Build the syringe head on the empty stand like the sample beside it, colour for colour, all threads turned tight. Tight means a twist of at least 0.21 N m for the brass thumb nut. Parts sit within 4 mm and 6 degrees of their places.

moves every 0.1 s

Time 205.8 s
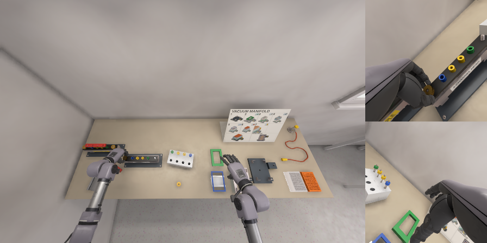C562 R564689276491594533476466591096t515488623i526605624m505606625r484606622l460602603e569640159 L400715296500600500479500402024t515477625i522439626m505439626r489460566l473462559e407645196 E500562

Lt501489498i500504499m500504498
Lt502473492i499510496m500511494r500500498l500500498
Lt503467489i499513494m500515493r500500497
Li499514494m500515492l500500497
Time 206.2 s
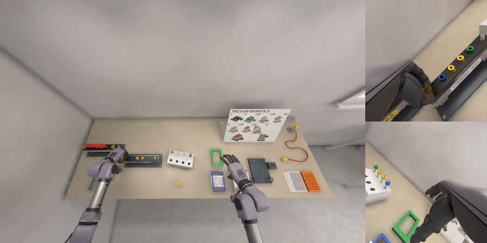C562 R564689276491594533476466591096t515488623i526605624m505606625r484606622l460602603e569640159 L401715296500600500479500402020t515474624i522440625m505439626r489460564l473462558e407645196 E500562

L499500500500504500500i499514494m500516492r500500497
L499500500500507500500t503468488i499515494m500517492r500500497l500500498
L499500500500509500500l500500498
L499500500500510500500t502465486i499517494m500519491r500500497l500500498
